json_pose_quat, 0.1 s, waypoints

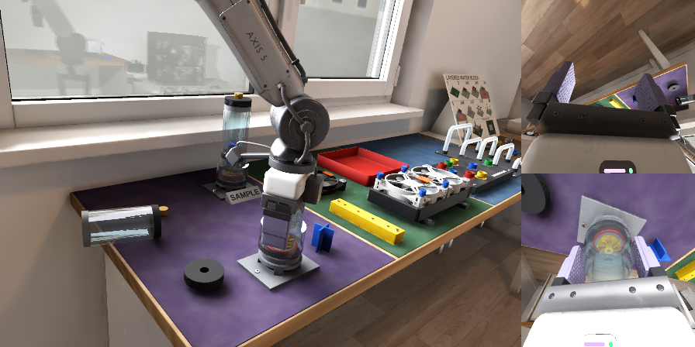R 223 -165 73, 0 0 -100, -97 26 0, 71. L 522 164 284, 0 0 -100, 0 -100 0, 94. Base. Camera 752 -178 360, -93 -6 -36, -10 99 10
{"right": {"position": [0.223, -0.165, 0.073], "rotation": [0.001, -0.608, 0.794, -0.001], "gripper": 0.071}, "left": {"position": [0.522, 0.164, 0.284], "rotation": [0.000, -1.000, 0.000, 0.000], "gripper": 0.094}, "base": [0.000, 0.000, 0.000]}

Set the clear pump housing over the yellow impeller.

{"right": {"position": [0.222, -0.165, 0.065], "rotation": [0.001, -0.607, 0.795, -0.001], "gripper": 0.065}, "base": [0.000, 0.000, 0.001]}
